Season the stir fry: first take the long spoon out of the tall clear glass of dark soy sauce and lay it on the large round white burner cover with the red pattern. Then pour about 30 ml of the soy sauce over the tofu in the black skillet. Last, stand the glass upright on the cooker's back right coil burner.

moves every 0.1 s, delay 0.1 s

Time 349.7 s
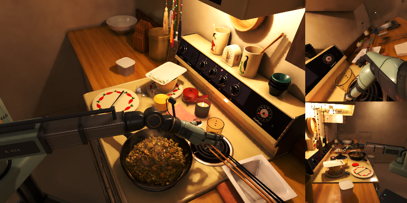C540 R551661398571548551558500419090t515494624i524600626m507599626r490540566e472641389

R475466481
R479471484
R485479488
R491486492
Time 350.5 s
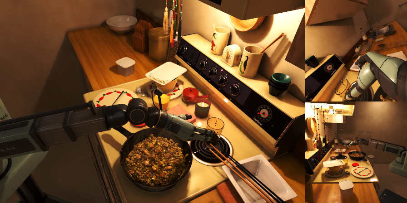C540 R539646390571548551558500419090t515494624i524600626m507599626r490540566e461629382

hold
hold
hold
hold
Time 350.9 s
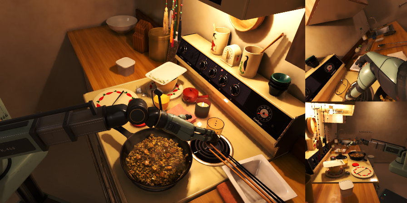C540 R539646390571548551558500419090t515494624i524600626m507599626r490540566e461628382

hold
hold
hold
hold
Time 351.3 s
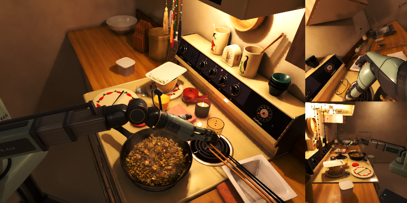C540 R539646390571548551558500419090t515494624i524600626m507599626r490540566e461628382

hold
hold
hold
hold
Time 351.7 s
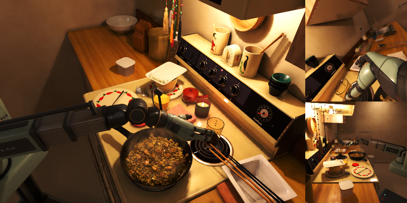C540 R539646390571548551558500419090t515494624i524600626m507599626r490540566e461628382

hold
hold
hold
hold
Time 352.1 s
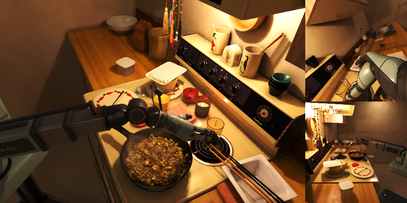C540 R539646390571548551558500419090t515494624i524600626m507599626r490540566e461628382

hold
hold
hold
hold
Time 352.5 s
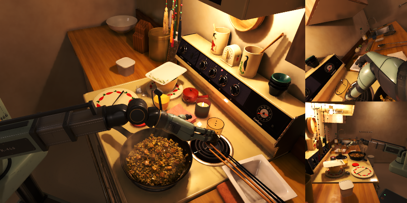C540 R539646390571548551558500419090t515494624i524600626m507599626r490540566e461628382

hold
hold
hold
hold
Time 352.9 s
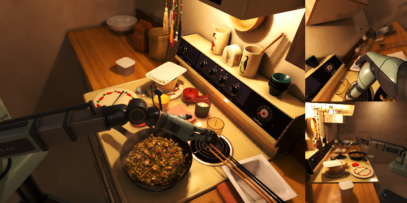C540 R539646390571548551558500419090t515494624i524600626m507599626r490540566e461628382

hold
hold
hold
hold
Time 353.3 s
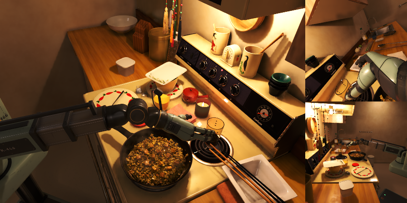C540 R539646390571548551558500419090t515494624i524600626m507599626r490540566e461628382

hold
hold
hold
hold
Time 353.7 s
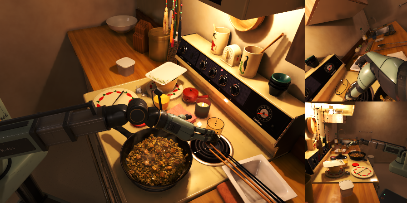C540 R539646390571548551558500419090t515494624i524600626m507599626r490540566e461628382

hold
hold
hold
hold
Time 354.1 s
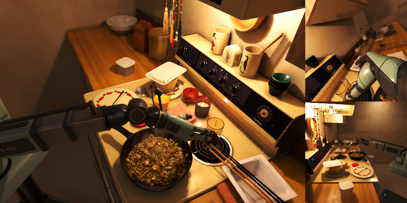C540 R539646390571548551558500419090t515494624i524600626m507599626r490540566e461628382

hold
hold
hold
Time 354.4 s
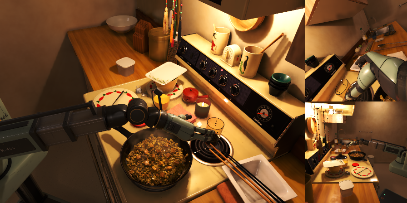C540 R539646390571548551558500419090t515494624i524600626m507599626r490540566e461628382

hold
hold
hold
hold
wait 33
done
